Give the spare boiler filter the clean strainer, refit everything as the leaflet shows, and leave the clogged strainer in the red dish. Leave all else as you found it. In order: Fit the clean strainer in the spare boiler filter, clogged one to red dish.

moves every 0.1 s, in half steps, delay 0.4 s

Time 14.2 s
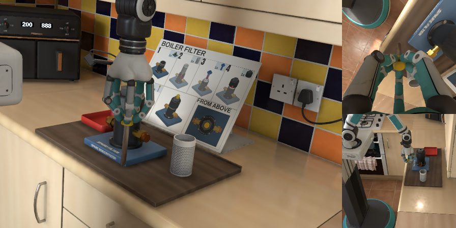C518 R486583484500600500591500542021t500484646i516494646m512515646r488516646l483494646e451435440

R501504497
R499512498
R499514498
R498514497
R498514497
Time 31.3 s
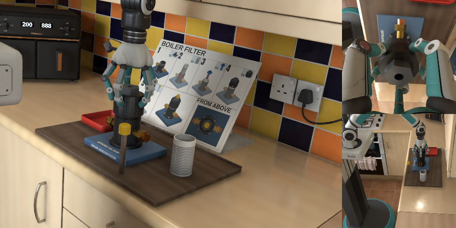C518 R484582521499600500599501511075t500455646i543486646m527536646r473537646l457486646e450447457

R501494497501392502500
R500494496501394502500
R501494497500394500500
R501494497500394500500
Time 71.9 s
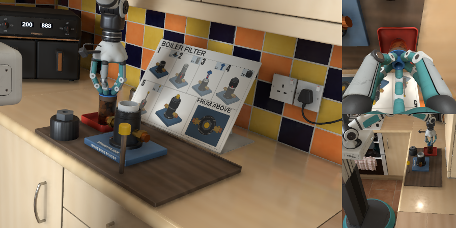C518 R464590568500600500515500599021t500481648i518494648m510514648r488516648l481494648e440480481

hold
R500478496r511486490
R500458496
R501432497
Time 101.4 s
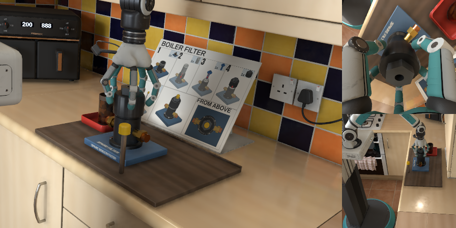C518 R484582521500600500577500564089t500448646i550484646m531543647r469543646l450484647e450447457

R501496497500394500500
R499498498500396500500
R501498497502396499500
R500498496502394499500
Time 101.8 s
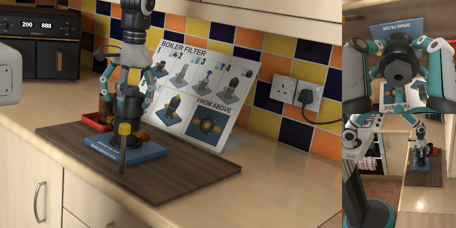C518 R484582521500600500509500600089t500448646i550484646m531543647r469543646l450484647e450447457

R500498496500394500500
R498498497500396500500
R499498498500396500500
R501496497500394500500
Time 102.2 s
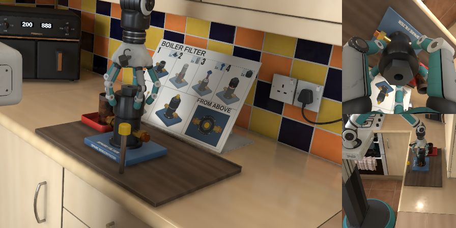C518 R484582521500600500437500577089t500448646i550484646m531543647r469543646l450484647e450447457

R501498497500394500500
R501498497500398500500
R500498496500430500500
R500496496500470500500
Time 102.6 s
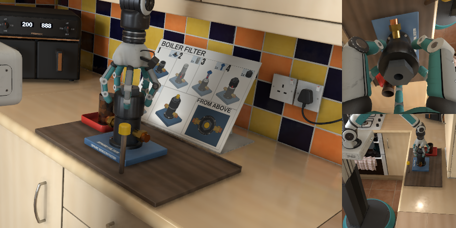C518 R484582521500600500401500511089t500448646i550484646m531543647r469543646l450484647e450447457

hold
Rt500501500i499501500m500499500r500499500l501500500
Rt500504500i496502500m498496500r502496500l504501500
Ri495502500m497496500r503496500l505502500
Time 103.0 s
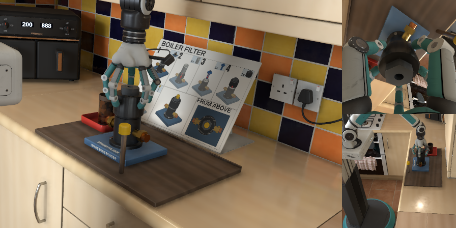C518 R484582521500600499408500461089t500448646i550484646m531543647r469543646l450484647e450447457

Rt500504500m497496500r503496500l505502500
Rt500504500i495501500m497496500r503496500l505502500
Rt500504500i495501500m497496500r503496500l501500500
Rt500499500i500499500m497496500r501500500
Rt500506499i491503498m494492498r506492498l511503497
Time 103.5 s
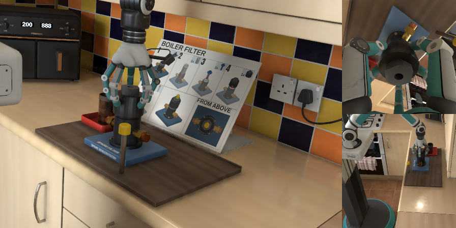C518 R484582521500600499408500461082t500451646i546485646m529540647r471539646l454485647e450447457

Rt500515496i480507494m488483494r513483494l523507493
Rt500524493i469510488m482475488r519474488l533511487
R499498498501502502500m482475488
R499498498501534502500
R499498498500574500500l531509488
R499498498500596500500r517474489
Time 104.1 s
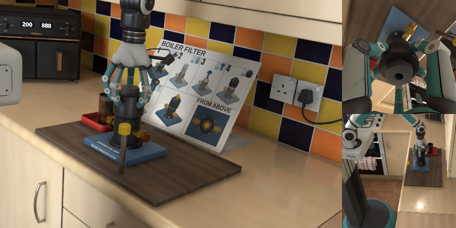C518 R484582521500600499408500461075t500454646i543486646m526536646r474536646l456486646e450447457

R501498497500600500500
R500498496500600500500
R500498496500602500500
R500498496500602500500
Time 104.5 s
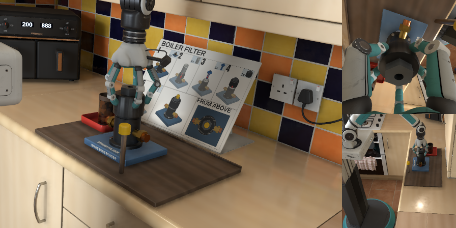C518 R484582521500600500400500504074t500454646i543486646m527536646r474536646l456487646e450447457

R500498496500602500500
R500498496500602500500
R500498496500602500500
R500498496500600500500i471510489m481476489r516474489l531508488
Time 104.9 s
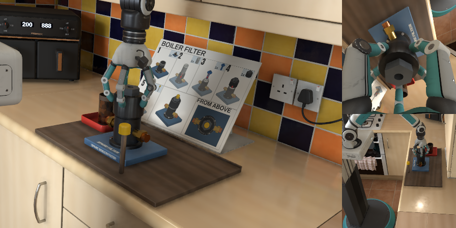C518 R484582521500600500430500571074t500454646i543486646m526536646r474536646l456486646e450447457

R500500496500600500500
R500500496500602500500
R500500496500602500500
R500500496500602500500
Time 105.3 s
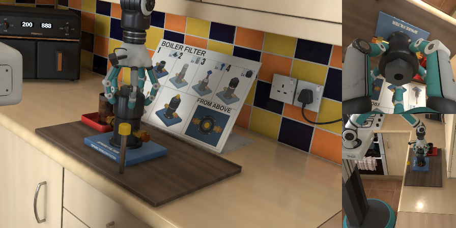C518 R484582521500600500497500600074t500454646i543486646m526536646r474536646l456486646e450447457

R498500497500600500500
R498500497500600500500
R498500497500602500500
R498500497500602500500
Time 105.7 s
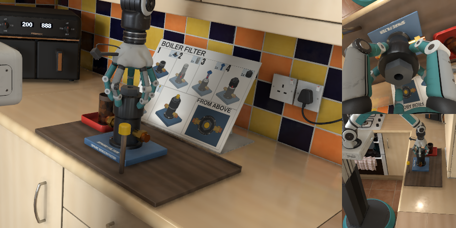C518 R484582521500600500566500575074t500454646i543486646m526536646r473536646l456486646e450447457

R498500497500600500500
R498500497500590500500
R498500497500576500500
R498500497500560500500
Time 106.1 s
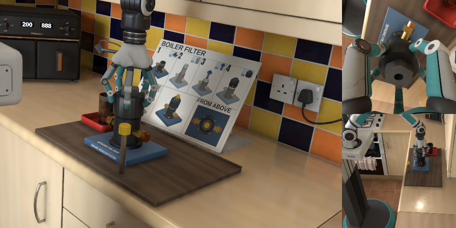C518 R484582521500600500599500511074t500454646i543487646m526536646r473536646l456486646e450447457

R498500497498548501500
R498500497498540501500
R498500497500534500500l532506489
R498500497500528500500
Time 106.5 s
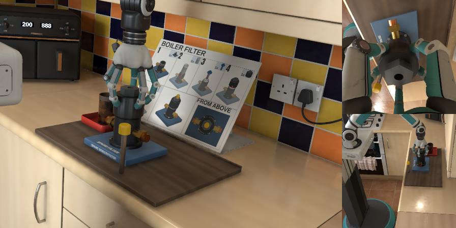C518 R484582521500600500590500456074t500454646i543486646m526536646r474537646l456487646e450447457

R498500497500526500500r514472489
R499500498500520500500i471513489m477478488r511471489l531503489
Rt500522493i472516489m475480489r509470489l532500489
Ri472518489m473481489r507469489l533498489
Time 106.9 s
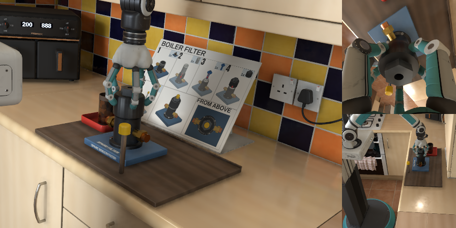C518 R484582521500600500577500436074t500454646i543484646m529534646r477538646l456489646e450447457

Ri473519488m473482488l533497488
Rt500519494i476516491m477483491r506473491l529498491
Rt500508498i490507497m490493497r504489497l512500497
Rt500499500i500499500m501500500r501500500l500501500
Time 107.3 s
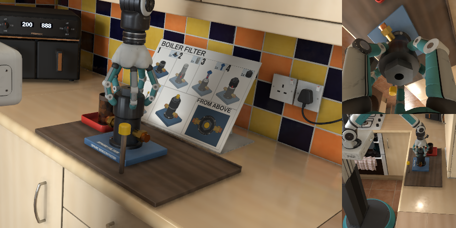C518 R484582521500600500573500432074t500454646i542482646m531533646r478538646l456490646e450447457

Rr500501500l499500500
Rt500499500i501500500m500501500r499500500
Rt500499500l500498500
Rt500498500i502500500m500502500r498500500l499498500
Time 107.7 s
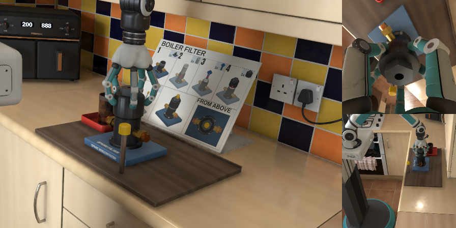C518 R484582521500600500573500431076t500453646i543481646m532534646r479540646l455491646e450447457

R499498498t500494500i506500500m502507500r493504500l494495500
Rt500494500i507501500m502509500r491505500l493493500
Rt500496500i505502500m500507500r492503500l496494500
Rm499504500r496500500l499497500
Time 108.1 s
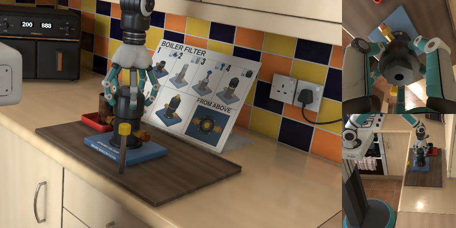C518 R484583521500600500571500430080t500451646i545481646m533535646r478542646l453490646e450448457

R500488496500488500500m498501500
R500474496500472500500
R501456497500464500500i501501500m499500500
R499440498500462500500t500501500i500501500r500499500l501500500
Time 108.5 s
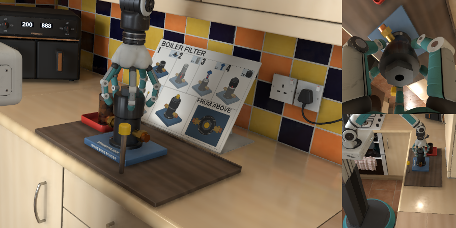C518 R484583521500600500571500429092t500446646i550482646m533543646r469545646l448484646e450448457

R498430497500462500500t500504500i496502500m497497500r502496500l504501500
R499428494500462500500t500508500i493503500m495494500r504493500l508502500
R501446471500464500500t500510500i490503500m493492500r506491500l510503500
R504468443500464500500t500511500i489504500m493491500r507491500l511503500
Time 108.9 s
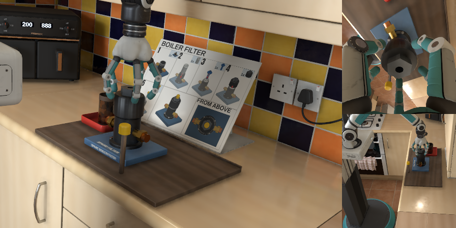C518 R484575521500600500585500448092t500446646i551483646m532543646r469544646l448484646e448443454

R505488421501462502500t500511500i489503500m493490500r507491500l511503500
R506498411499462503500t500502500i497501500m498497500r502498500l503501500
R505504410498464501500t500508498i489504497m493490497r507490497l512504497
R505504410499464498500t500501500i499500500m499499500r501499500l502501500
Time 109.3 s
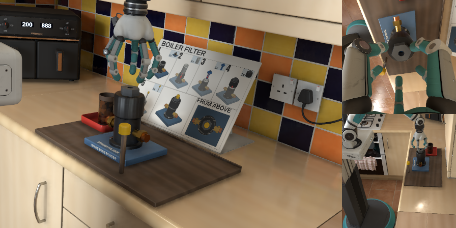C518 R484563516500600500596500473072t500457646i542486646m526536646r474536646l458486647e445436446

R503508411500462500500
R504512415500462500500t500506498i491503497m494492497r505493497l509503497
R503528437500462500500t500499501i502500501m501501501r499501501l499500501
R502546466499462498500t500501500i499500500m499499500r501499500l502500500
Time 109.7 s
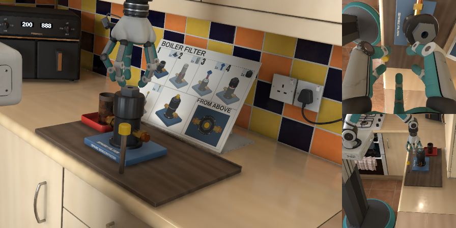C518 R485564497500600500600500500053t500465645i532489645m520528645r480528645l468490645e444430436

R500546486497462499500t500507498i491503497m494492497r506492497l510503497
R500534493498464501500t500500501i500500501m500500501r500500501l500500501
R501518497500476500500i503499501m502503501r498502501l496499501
Ri507498503r496506503
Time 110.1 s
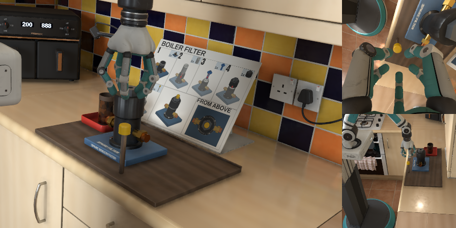C518 R486570484500600500596500529052t500465646i532490645m519527646r480527646l469490646e446429433

hold
hold
hold
hold
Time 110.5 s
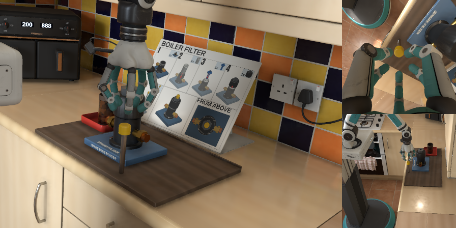C518 R486575484500600499589500545051t500466647i532490646m519527646r481527646l469490646e448431436

hold
R500500496
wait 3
R498514497t500504500i497501500m499498501r502497500l502501501
R498532497t500505500i495502500m498497500r503496500l504501500
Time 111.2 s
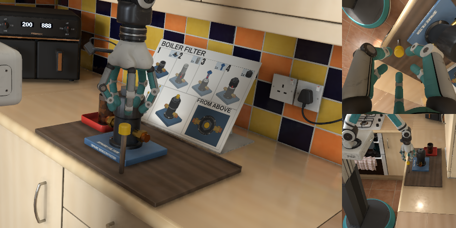C518 R486575484500600499589500545053t500465647i533489647m520528646r480528647l467489646e448431436

R497544499m498496500l505501500
R497544499503500501500t500504498i495502498m497496498r503495498l505502498
R499540498t500509496i488504495m492489495r508489495l513504495
R500532496t500499500i499500500m499499500r500499500l501500500
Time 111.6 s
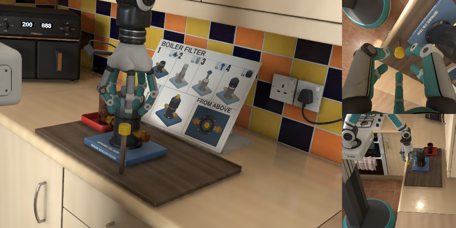C518 R486579484500600499589500545049t500468647i531490647m519527647r481527647l468490647e449433438

R500518496t500497502i503499502
Rl494498503
Ri503499501r498503501
Rt500502500i498500500m500500501r501499501l500500501
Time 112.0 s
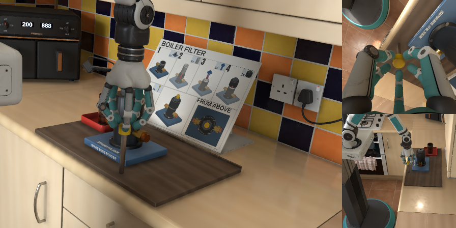C518 R485588484499600500589500545032t500475644i523493644m514519644r487519644l478493644e453437443

Rt500506500i495501500m498497501r503496500l505502500
hold
Rt500506500i495502500m497496500r503495500l506502500
Rt500506500i495502500m496495500r503496500l505502500
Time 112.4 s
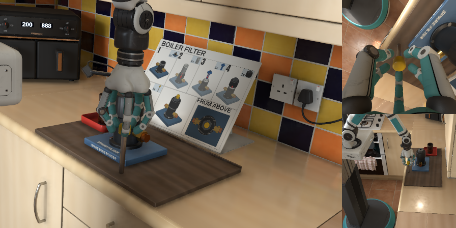C518 R485589484500600500589500545042t500471647i528491647m517523646r483523647l472491647e454438443

Rt500506500i495502500m497495500r503496500l505502500
Rt500506500i495502500m497495500r504495500l506502500
Rt500502500i495502500m496495500r501499500l506502500
Rt500502499i498501499m498498499r502498499l502501499
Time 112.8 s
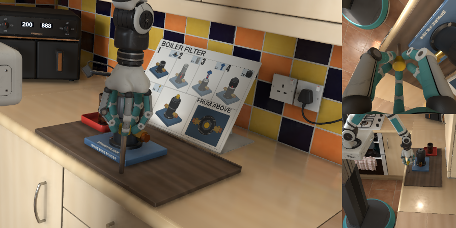C518 R485589484500600500589500545029t500478647i522493647m514519647r487518647l478493647e454438443

R499500498t500510494i487504492m491488492r508489492l512504492
Rt500518490i477507485m486480484r515480485l522507485
Rt500522486i471509480m482474478r519475479l529509479
Ri473509481
Rm482476480r518476480l527509481
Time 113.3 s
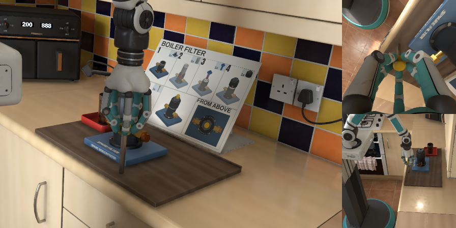C518 R485588484500600500589500545024t500481648i519494648m512517648r488517648l481494648e454438443

hold
hold
R501482497500488500500
R501464497500476500500
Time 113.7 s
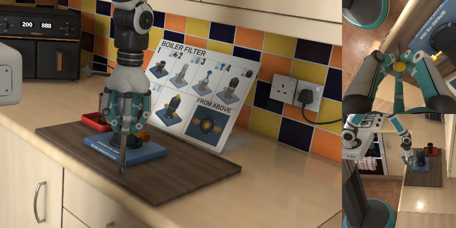C518 R485589484500600500589500545021t500483646i517494646m512515647r489515646l483494646e454438443

R500440496500470500500
R500420496500470500500
R500404496502470499500
R501398497500472500500
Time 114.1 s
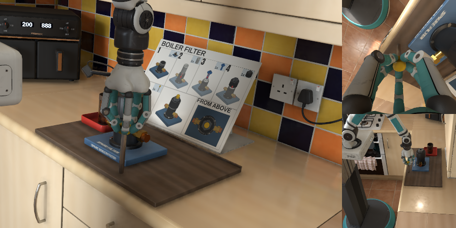C518 R485587484500600500587500550021t500483646i517494646m511516647r489515646l483494646e452436441

R501396497500472500500
R500396500500470500500
R500398507500470500500
R499402522498472501500
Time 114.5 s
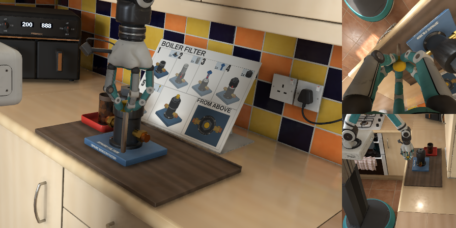C518 R485569484500600501573499568021t500483646i517494646m511516647r489515646l483494646e444427430

R500418545498472501500
R499440567500470500500
R497468582500470500500
R494486589500472500500
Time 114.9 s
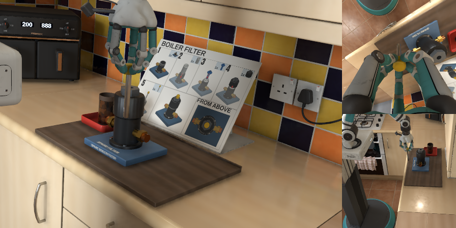C518 R485548485500600501557499582021t500483646i517494646m511516647r489515646l483494646e435422421

R495494590500472500500m482476479l526510481
R498498586502472499500
R497504570503474501500
R497510552501478502500
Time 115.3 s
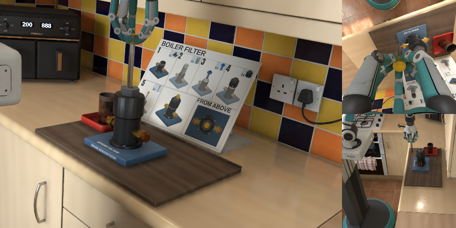C518 R485537501500600500538500593021t500483646i517494646m511516647r489515646l483494646e437424428

R498518527502486499500
R500524507
R499516498
hold
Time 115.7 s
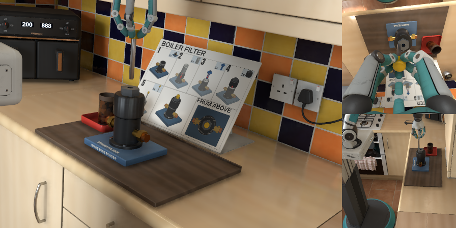C518 R484538518500600500519500598021t500483646i517494646m511516647r489515646l483495646e440430439

hold
hold
R500504496
R500512496
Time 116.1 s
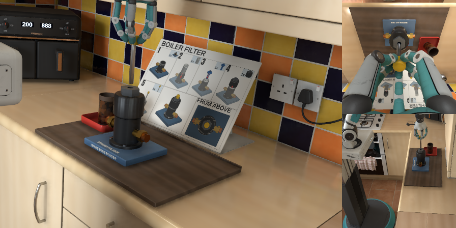C518 R484542521500600500515500599021t500483646i517494646m511516647r489515646l483495646e441431441

R500516496
R500516496
R500518496
R500522496501500502500
R501526497
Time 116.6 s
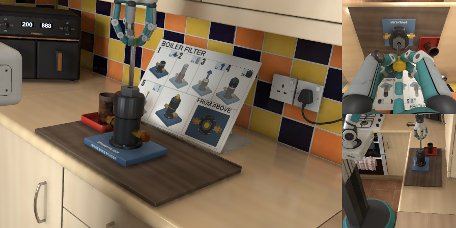C518 R484544521500600500515499599021t500483646i517494646m511516647r489515646l483495646e441432442

R501530497
R501536497500500500500
R498544497
R498554497
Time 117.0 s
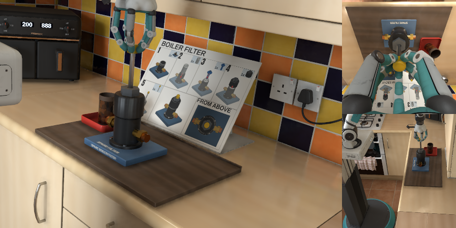C518 R484549521500600501515499599021t500483646i517494646m511516647r489515646l483495646e443434444

R501556497
R501552497
R500542496
R500528496500500500500
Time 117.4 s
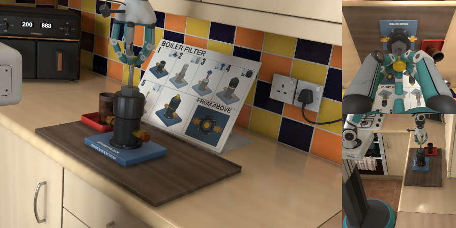C518 R484558521499600500515500599021t500483646i517494646m511516647r489515646l483495646e445437448

R500518496t500520488m481476479r519477480l526511482
hold
hold
hold
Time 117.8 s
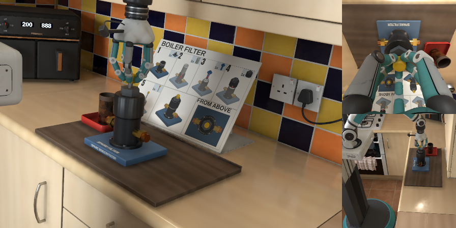C518 R484569521499600500515500599021t500483646i517494646m511516647r489515646l483495646e447441452

R499500498t500515491i479507487m485481485r515481486l520508487
Rt500505497i493503496m494493496r505493496l507503496
Rt500499500i501500500m500501500r500501500l499500500
hold
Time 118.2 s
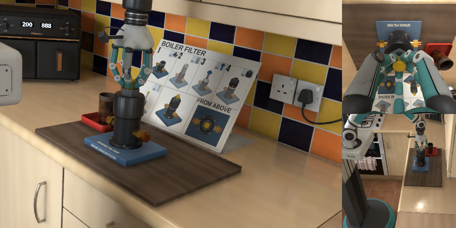C518 R484571521499600500515500599022t500482646i517494646m512516647r488516647l482495646e447441452

R500500496m500501500r500501500
Rt500500499i500500499l500500499
Rt500497500i502499500m502502500r499502500l498499500
Rt500492500i507498500m504505499r496505499l493498500
Rt500489500i511497500m506508499r493509499l489496500
Rt500491500i509497500r495507500l491497500
Rm503504500l495498500
Rr500501500
